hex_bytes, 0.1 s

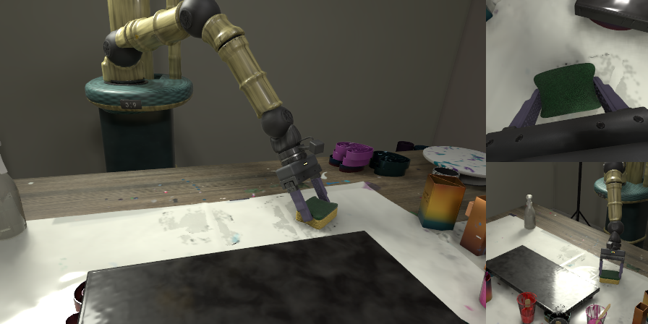R 187 380 663, 44 81 -39, -65 -1 -76, 79. Camera 402, 2 38 93, 100 -4 0

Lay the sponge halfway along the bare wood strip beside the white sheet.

7AE7EB7BE8018007FF490
